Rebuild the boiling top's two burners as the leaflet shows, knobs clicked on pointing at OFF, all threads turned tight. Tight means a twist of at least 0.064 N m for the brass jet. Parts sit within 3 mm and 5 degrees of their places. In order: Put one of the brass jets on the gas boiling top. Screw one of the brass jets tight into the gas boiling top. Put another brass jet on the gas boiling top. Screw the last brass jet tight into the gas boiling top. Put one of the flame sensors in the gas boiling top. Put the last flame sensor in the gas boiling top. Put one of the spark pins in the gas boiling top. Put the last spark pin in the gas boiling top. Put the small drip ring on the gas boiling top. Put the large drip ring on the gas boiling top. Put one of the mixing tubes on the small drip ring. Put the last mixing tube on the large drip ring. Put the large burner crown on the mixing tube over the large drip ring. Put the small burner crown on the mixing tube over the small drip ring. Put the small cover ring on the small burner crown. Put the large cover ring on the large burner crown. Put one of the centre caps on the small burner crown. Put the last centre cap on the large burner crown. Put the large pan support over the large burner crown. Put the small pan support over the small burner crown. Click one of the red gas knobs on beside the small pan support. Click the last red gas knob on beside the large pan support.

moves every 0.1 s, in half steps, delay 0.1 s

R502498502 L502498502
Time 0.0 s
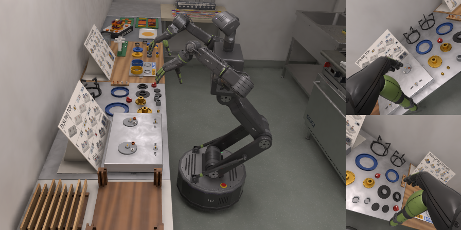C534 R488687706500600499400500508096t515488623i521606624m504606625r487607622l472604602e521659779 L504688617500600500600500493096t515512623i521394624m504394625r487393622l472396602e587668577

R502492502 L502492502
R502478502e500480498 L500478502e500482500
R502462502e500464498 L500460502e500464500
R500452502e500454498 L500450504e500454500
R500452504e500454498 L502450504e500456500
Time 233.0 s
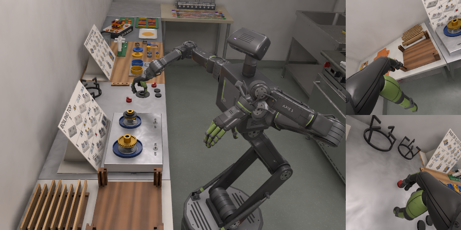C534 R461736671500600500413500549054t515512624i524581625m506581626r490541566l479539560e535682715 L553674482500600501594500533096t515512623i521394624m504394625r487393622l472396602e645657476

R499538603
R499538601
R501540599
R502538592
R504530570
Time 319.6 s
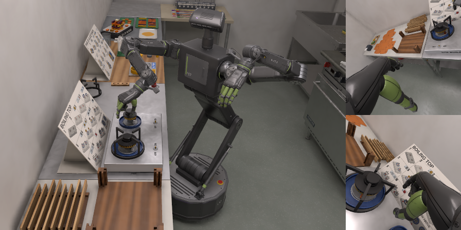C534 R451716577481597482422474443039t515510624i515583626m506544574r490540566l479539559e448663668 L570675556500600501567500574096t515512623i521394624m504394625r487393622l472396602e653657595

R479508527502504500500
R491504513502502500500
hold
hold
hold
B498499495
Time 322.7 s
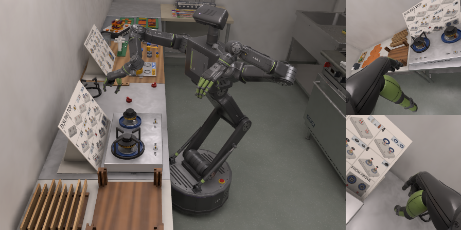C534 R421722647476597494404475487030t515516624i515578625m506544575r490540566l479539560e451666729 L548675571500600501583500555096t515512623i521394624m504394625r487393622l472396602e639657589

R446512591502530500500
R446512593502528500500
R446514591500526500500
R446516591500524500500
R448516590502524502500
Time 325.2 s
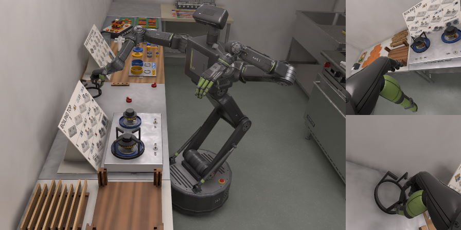C534 R390742700476597508410475537025t515519624i515574625m506544575r490540566l479539560e451676754 L548675571500600501583500555096t515512623i521394624m504394625r487393622l472396602e638657588

Ri500495500
R500498502t501509498i501491498m500500498r500500499l500500499
Rt502520496i502482495m500500497r500500497l501500497
Rt502528493i503475492m500500497
Rm500500497r500500497l501501497
R502496502500500500500t502527492i503474491m500500497r500500497l501500497
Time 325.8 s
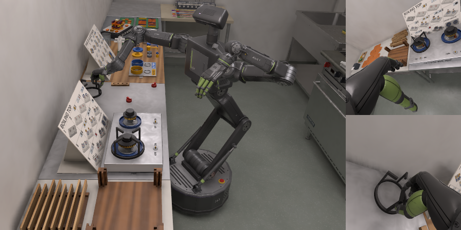C534 R390742700477597508410475537021t515521624i515570625m506544572r490540564l479539557e451676754 L548675571500600501583500555096t515512623i521394624m504394625r487393622l472396602e638657588

Ri504474491m500500497r500500497l500500498
R500486502m500500497r500500497l500500498
R502476502
R508474495500492502500m500500497r500501497l500501498
R516478482500484502500
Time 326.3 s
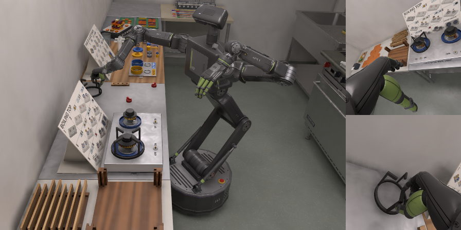C534 R390739700477597508410476536021t515521624i515570625m506544567r490540560l479539554e451675755 L548674571500600501583500555096t515512623i521394624m504394625r487393622l472396602e639657589

R538472458500478502500m500500497r500501498l500501498
R555466435500472502500
R564460424500470502500m500501498r500501499l500501499
R566458424500470500500
R566454424500470500500
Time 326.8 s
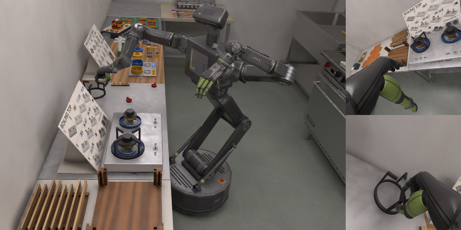C534 R402732685475597503404475514021t515521624i515570625m506544563r490541557l478541551e452672754 L548675571500600501583500555096t515512623i521394624m504394625r487393622l472396602e639657589

R566452424500470502500r499501499l500501499
R562450427500470502500e500470468
R564450426500470500500e502466464
R562450427500468500500
R564448426498466500500
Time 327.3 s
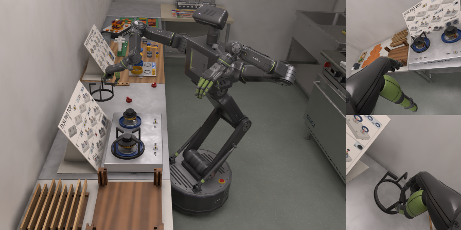C534 R419720664476597496404476487021t515521624i515570625m506545563r490542556l478542551e451665746 L548675571500600501583500555096t515512623i521394624m504394625r487393622l472396602e639657589

R562450429498468500500
R562450429498468502500
R564450426498466502500
R564454428498466500500
R566460426498466500500
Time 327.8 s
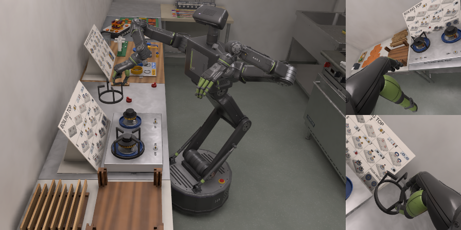C534 R436708643478597489413476458021t514521624i515570625m506545563r490542556l478542551e452659736 L548675571500600501583500555096t515512623i521394624m504394625r487393622l472396602e639657589

R566466426498466502500
R570472424498466502500e512484446
R572482425498470500500e514486444
R570494428498474500500
R561504437498478500500
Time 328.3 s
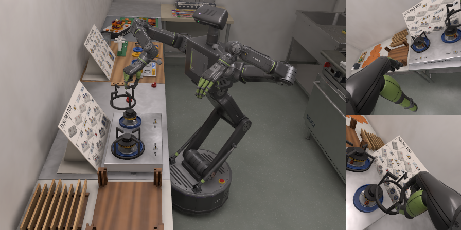C534 R455702622483597483429476434021t514521624i515570625m506545563r490542556l478542551e455654722 L548675571500600501583500555096t515512623i521394624m504394625r487393622l472396602e639657589

R542522461498486500500
R521536486
R506544499
R500546504
R500544504
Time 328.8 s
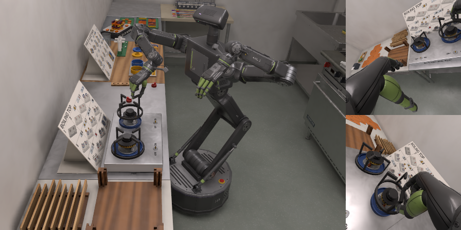C534 R463712614484597482435476428021t514521624i515570625m506545563r490542556l478542551e457658712 L548675571500600501583500555096t515512623i521394624m504394625r487393622l472396602e639657589

R500536504498498502500
R502520504
hold
hold
hold
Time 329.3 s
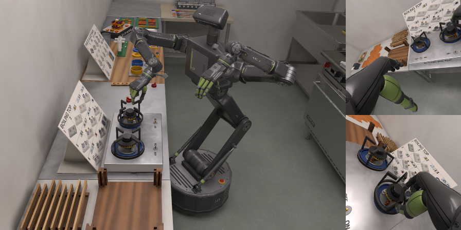C534 R463719614484597481436476427021t514521624i515570625m506545563r490542556l478542551e455663711 L548675571500600501583500555096t515512623i521394624m504394625r487393622l472396602e639657589

R500504504496502502500
R502514504496504504500
R503514506496504504500
R502508504
R500504504
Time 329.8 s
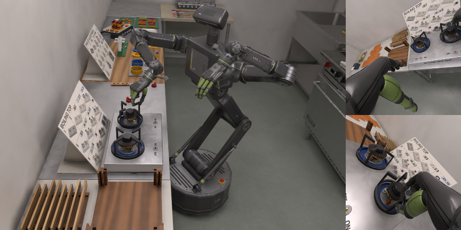C534 R463722614482596480435473429021t514521624i515570625m506545563r490542556l478542551e455665710 L548675571500600501583500555096t515512623i521394624m504394625r487393622l472396602e639657589

R500502504
hold
hold
R502494502
hold
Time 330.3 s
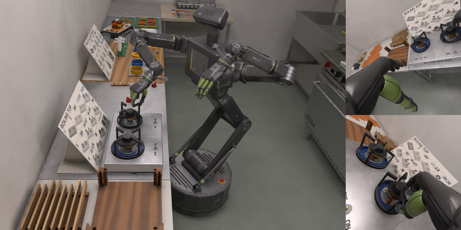C534 R463723614482596480435473429021t514521624i515570625m506545563r490542556l478542551e455666710 L548675571500600501583500555096t515512623i521394624m504394625r487393622l472396602e639657589

hold
hold
R500504502
R500516502500498500500t503520495i503480494
R502514502t501507499i501493499
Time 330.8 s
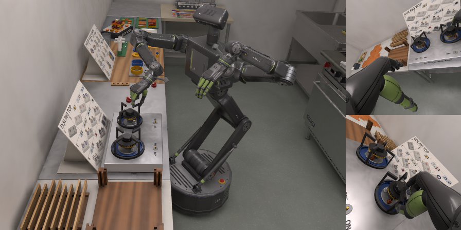C534 R463724614482596480435473429021t514521624i515570625m506545563r490542556l478542551e455666710 L548675571500600501583500555096t515512623i521394624m504394625r487393622l472396602e639657589

Rt500499500i500501500
R500494504t499497500i500503500
R500490504t499496500i500505500
Rt500497500i500507500m500499505r500500503l500498504
Ri499504500m500498507r500499504l500499503
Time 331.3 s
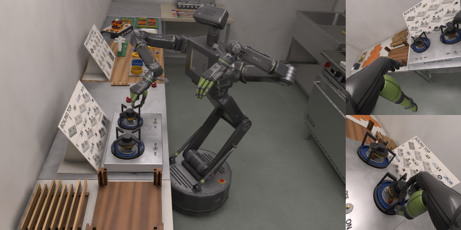C534 R463725614482596480435473429028t514517624i515574625m506545563r490542556l478542551e455667710 L549675571500600501583500555096t515512623i521394624m504394625r487393622l472396602e639657589

Rt501500500i500502500m500499507r500500505l501498506
Rm500500506r500500504l501500503
Rr500500503l500500503
Rm500500503r500500502l500500502
R500488502r500500502
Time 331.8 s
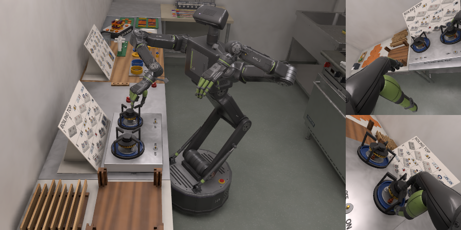C534 R463725614482596480435473429029t515516624i515577625m506543573r490542563l478540557e455667710 L548675571500600501583500555096t515512623i521394624m504394625r487393622l472396602e638657589

R500472502
R500462502r500499501l501500501
R500460504r500499501
R500470504
R500486502r500499501l500499501
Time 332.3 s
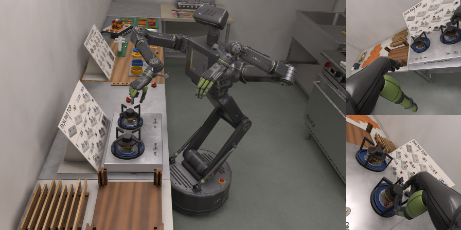C534 R463718614482596480435473429029t515516624i515577625m506543574r490541565l479540559e456663711 L548675571500600501583500555096t515512623i521394624m504394625r487393622l472396602e638657589

R500494502
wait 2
Ri500501501m500500501
Rt500493501i501509501m499501511
Rt500483501i504518501m498514534
Rt500476499i505521499m499544546
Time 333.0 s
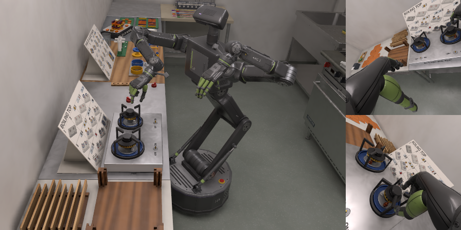C534 R463717614482596480435473429032t515514625i515580626m506543578r490540566l478539560e456662711 L548675571500600501583500555096t515512623i521394624m504394625r487393622l472396602e638657589

Rt500479498i506518498m501557536
Ri505510498m502546514
Ri503505499m501524501
hold
hold
